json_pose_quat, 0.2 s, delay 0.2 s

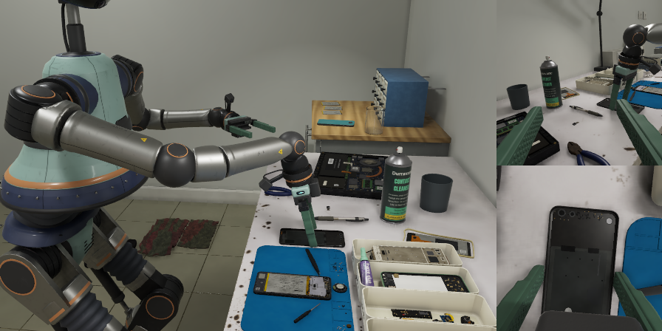R 606 -51 17, 25 1 -97, 1 -100 -1, 76. L 442 295 167, 71 -71 0, -71 -71 0, 80. Camera 588 -1067 563, -13 93 -35, 99 13 -1
{"right": {"position": [0.606, -0.051, 0.017], "rotation": [0.006, -0.992, -0.004, -0.125], "gripper": 0.076}, "left": {"position": [0.442, 0.295, 0.167], "rotation": [0.270, 0.654, -0.272, 0.652], "gripper": 0.080}}

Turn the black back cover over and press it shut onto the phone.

{"right": {"position": [0.603, -0.051, 0.040], "rotation": [0.008, -0.992, 0.010, -0.126], "gripper": 0.070}, "left": {"position": [0.443, 0.295, 0.167]}}
